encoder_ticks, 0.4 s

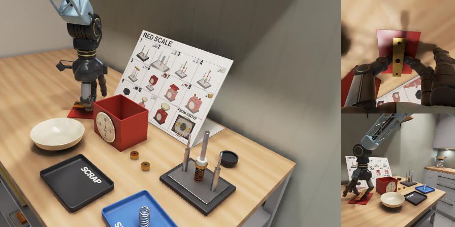R joints 9 51 13 87 -16 42 -11, 827 -10 35, 4 0 -100, 93 36 3, 27, tips 0 -27 176, 30 97 176, 0 24 178, -30 95 176. Torso joints 517. Camera 72 -541 514, 84 25 -49, 34 -94 9
2155,2632,2198,3035,1870,2522,1925,27,0,-27,176,30,97,176,0,24,178,-30,95,176,517

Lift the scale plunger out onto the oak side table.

2157,2615,2201,3037,1874,2537,1922,38,0,-32,176,30,122,159,0,30,178,-30,122,160,517
